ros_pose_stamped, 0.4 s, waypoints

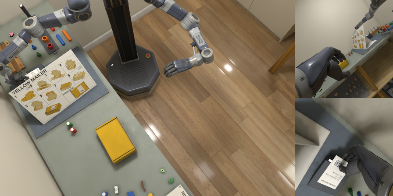R 275 -697 969, -21 61 -77, 25 -72 -64, 17, tips 15 32 124, 21 63 125, 4 64 125, -13 62 121, -27 65 109. L 529 186 1071, 2 -64 -77, -2 77 -64, 40, tips 15 -19 124, 21 -74 125, 4 -74 125, -13 -74 121, -27 -77 110. Base. Camera 1130 -38 2372, -34 4 -94, 26 96 -5
right_pose: {position: {x: 0.2749, y: -0.6971, z: 0.9694}, orientation: {x: -0.927, y: -0.155, z: 0.056, w: 0.337}}
right_gripper: {position: 0.0165}
right_thumb: {thumb_x: 0.0151, thumb_y: 0.0318, thumb_z: 0.1243}
right_index: {index_x: 0.0209, index_y: 0.0630, index_z: 0.1253}
right_middle: {middle_x: 0.0041, middle_y: 0.0635, middle_z: 0.1252}
right_ring: {ring_x: -0.0127, ring_y: 0.0622, ring_z: 0.1214}
right_little: {little_x: -0.0272, little_y: 0.0645, little_z: 0.1094}
left_pose: {position: {x: 0.5289, y: 0.1865, z: 1.0713}, orientation: {x: -0.011, y: 0.940, z: -0.342, w: 0.005}}
left_gripper: {position: 0.0399}
left_thumb: {thumb_x: 0.0149, thumb_y: -0.0194, thumb_z: 0.1244}
left_index: {index_x: 0.0207, index_y: -0.0743, index_z: 0.1250}
left_middle: {middle_x: 0.0040, middle_y: -0.0745, middle_z: 0.1249}
left_ring: {ring_x: -0.0129, ring_y: -0.0745, ring_z: 0.1213}
left_little: {little_x: -0.0273, little_y: -0.0770, little_z: 0.1096}
base: {forward: 0.0000, left: 0.0000, turn_left: 0.000}

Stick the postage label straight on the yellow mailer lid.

right_pose: {position: {x: 0.2755, y: -0.6958, z: 0.9727}, orientation: {x: -0.927, y: -0.155, z: 0.056, w: 0.337}}
right_gripper: {position: 0.0070}
right_thumb: {thumb_x: 0.0153, thumb_y: 0.0370, thumb_z: 0.1240}
right_index: {index_x: 0.0209, index_y: 0.0563, index_z: 0.1256}
right_middle: {middle_x: 0.0041, middle_y: 0.0568, middle_z: 0.1255}
right_ring: {ring_x: -0.0127, ring_y: 0.0543, ring_z: 0.1215}
right_little: {little_x: -0.0272, little_y: 0.0552, little_z: 0.1094}
left_pose: {position: {x: 0.5301, y: 0.1859, z: 1.0708}, orientation: {x: -0.012, y: 0.939, z: -0.343, w: 0.005}}
left_thumb: {thumb_x: 0.0151, thumb_y: -0.0197, thumb_z: 0.1243}
left_index: {index_x: 0.0207, index_y: -0.0741, index_z: 0.1250}
left_middle: {middle_x: 0.0040, middle_y: -0.0740, middle_z: 0.1248}
left_ring: {ring_x: -0.0128, ring_y: -0.0739, ring_z: 0.1212}
left_little: {little_x: -0.0272, little_y: -0.0765, little_z: 0.1096}
base: {forward: -0.0001, left: -0.0002, turn_left: 0.000}
